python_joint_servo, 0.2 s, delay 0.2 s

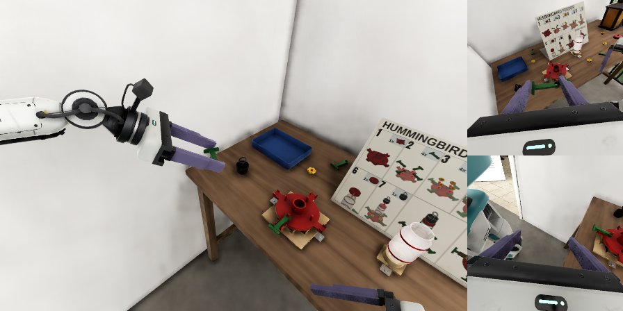R joints -25 35 1 134 -101 72 -59, 274 -103 856, 14 81 -57, 99 -17 0, 128. L joints 104 68 -110 112 -59 31 -35, 518 150 1024, 41 -71 -57, -87 -50 0, 74. Torso joints 367. Base. Head 13 40. Camera 153 19 1345, 75 17 -64, 22 -97 0
right.servo_j([-0.435, 0.610, 0.021, 2.344, -1.763, 1.253, -1.032])
right.gripper.move(0.128)
left.servo_j([1.809, 1.185, -1.917, 1.951, -1.038, 0.539, -0.615])
left.gripper.move(0.074)
torso.move(0.367)
base.move(0.000, 0.000, 0.000)
head.move(0.225, 0.698)

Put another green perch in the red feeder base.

right.servo_j([-0.440, 0.610, 0.024, 2.348, -1.763, 1.252, -1.033])
left.servo_j([1.812, 1.190, -1.917, 1.958, -1.041, 0.538, -0.611])
left.gripper.move(0.068)
base.move(0.096, 0.000, 0.002)
